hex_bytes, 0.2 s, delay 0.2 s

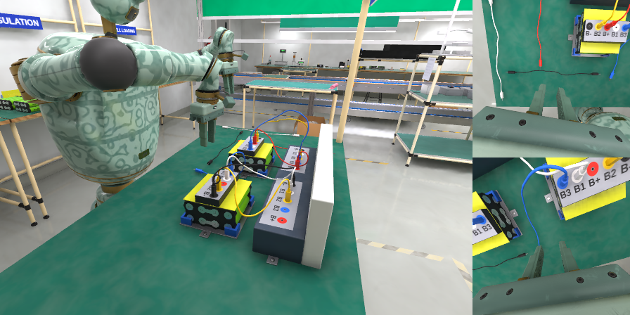R -84 268 723, -3 100 2, -46 0 -89, 32. L -26 181 1107, 12 99 -7, -51 0 -86, 23. Base. Camera 431, 1 41 91, 100 -1 0

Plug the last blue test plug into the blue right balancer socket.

78279588683266A8DCB68800800800800800800CAC800800800
